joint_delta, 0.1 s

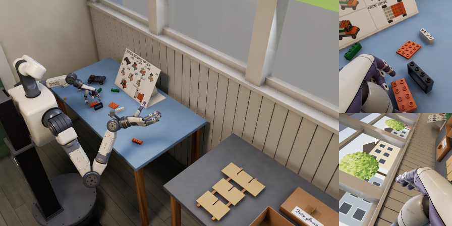R joints 1 28 22 137 -26 -52 141, 480 -470 367, 93 -1 36, -2 -100 1, 96, tips 15 -12 123, 21 106 124, 4 106 125, -13 107 122, -28 104 102. L joints 15 57 -23 117 71 -56 24, 473 206 35, -14 -43 -89, -95 31 0, 51, tips 15 -1 125, 15 -91 126, 7 -44 74, -10 -40 66, -22 -39 60. Torso joints 579. Base. Camera -291 -1488 1410, 51 57 -65, 74 -67 -2

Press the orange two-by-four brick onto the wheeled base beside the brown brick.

L489489490501474512509496t500498500i501502500m500500500r500500500l500500500
